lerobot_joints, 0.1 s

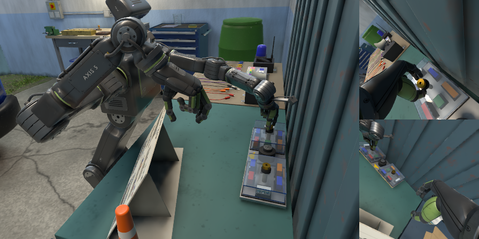R joints 131 83 -91 102 100 -91 7, 403 -420 383, 0 0 -100, 97 26 0, 46, tips 15 16 124, 24 77 126, 6 77 125, -10 40 66, -21 39 59. L joints 80 -2 -82 42 45 -105 115, 622 91 99, 0 -1 -100, -26 -97 1, 33, tips 15 -23 125, 24 -71 126, 6 -70 125, -10 -41 66, -22 -39 60. Torso joints 465. Base. Camera 569 -922 660, -30 83 -48, 95 31 -5
{"right_j1.pos": 130.9, "right_j2.pos": 82.9, "right_j3.pos": -90.9, "right_j4.pos": 101.5, "right_j5.pos": 99.7, "right_j6.pos": -90.7, "right_j7.pos": 6.7, "right_grip.pos": 48, "right_thumb_x.pos": 15.0, "right_thumb_y.pos": 16.4, "right_thumb_z.pos": 124.3, "right_index_x.pos": 23.5, "right_index_y.pos": 77.2, "right_index_z.pos": 125.6, "right_middle_x.pos": 5.9, "right_middle_y.pos": 77.3, "right_middle_z.pos": 125.2, "right_ring_x.pos": -10.0, "right_ring_y.pos": 40.0, "right_ring_z.pos": 66.1, "right_little_x.pos": -21.0, "right_little_y.pos": 39.0, "right_little_z.pos": 59.4, "left_j1.pos": 80.4, "left_j2.pos": -2.0, "left_j3.pos": -82.1, "left_j4.pos": 42.4, "left_j5.pos": 44.6, "left_j6.pos": -105.0, "left_j7.pos": 115.0, "left_grip.pos": 34, "left_thumb_x.pos": 14.8, "left_thumb_y.pos": -23.0, "left_thumb_z.pos": 124.8, "left_index_x.pos": 23.9, "left_index_y.pos": -70.7, "left_index_z.pos": 125.5, "left_middle_x.pos": 6.0, "left_middle_y.pos": -70.5, "left_middle_z.pos": 125.4, "left_ring_x.pos": -10.2, "left_ring_y.pos": -40.6, "left_ring_z.pos": 66.4, "left_little_x.pos": -21.7, "left_little_y.pos": -38.7, "left_little_z.pos": 59.9, "t1.pos": 465.2, "forward.pos": 0.0, "left.pos": 0.0, "turn_left.pos": 0.0}

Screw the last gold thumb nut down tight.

{"right_j1.pos": 130.8, "right_j2.pos": 82.9, "right_j3.pos": -90.9, "right_j4.pos": 101.4, "right_j5.pos": 99.7, "right_j6.pos": -90.6, "right_j7.pos": 6.6, "right_grip.pos": 48, "right_thumb_x.pos": 15.1, "right_thumb_y.pos": 15.6, "right_thumb_z.pos": 124.3, "right_index_x.pos": 23.6, "right_index_y.pos": 77.3, "right_index_z.pos": 125.6, "right_middle_x.pos": 5.9, "right_middle_y.pos": 77.2, "right_middle_z.pos": 125.1, "right_ring_x.pos": -10.1, "right_ring_y.pos": 40.3, "right_ring_z.pos": 65.8, "right_little_x.pos": -20.7, "right_little_y.pos": 39.0, "right_little_z.pos": 59.6, "left_j1.pos": 80.4, "left_j2.pos": -2.0, "left_j3.pos": -82.1, "left_j4.pos": 42.5, "left_j5.pos": 44.7, "left_j6.pos": -105.1, "left_j7.pos": 114.7, "left_grip.pos": 32, "left_thumb_x.pos": 14.8, "left_thumb_y.pos": -26.5, "left_thumb_z.pos": 124.8, "left_index_x.pos": 23.9, "left_index_y.pos": -67.7, "left_index_z.pos": 125.5, "left_middle_x.pos": 6.0, "left_middle_y.pos": -68.0, "left_middle_z.pos": 125.4, "left_ring_x.pos": -10.3, "left_ring_y.pos": -40.6, "left_ring_z.pos": 65.9, "left_little_x.pos": -21.2, "left_little_y.pos": -39.2, "left_little_z.pos": 59.5, "t1.pos": 465.4, "forward.pos": 0.0, "left.pos": 0.1, "turn_left.pos": 0.0}
